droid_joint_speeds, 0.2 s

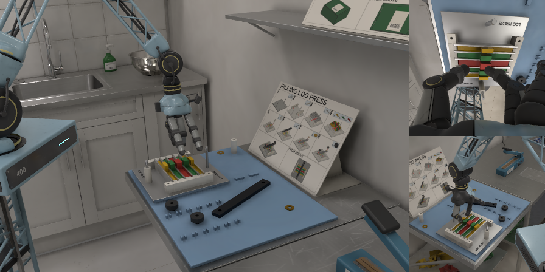R joints -73 33 -33 120 25 35 75, 457 386 933, 4 -5 -100, 62 -78 6, 33, tips 0 -29 176, 30 124 157, 0 27 178, -30 124 157. Torso joints 523. Camera 896 -880 1489, -24 90 -37, 97 24 -4

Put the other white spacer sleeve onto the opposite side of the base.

[0.09, 0.29, 0.06, -0.58, 0.01, 0.31, 0.11, 0.79, 0.000, 0.000, 0.000, 0.000, 0.000, 0.000, 0.000, 0.000, 0.000, 0.000, 0.000, 0.000, 0.000]
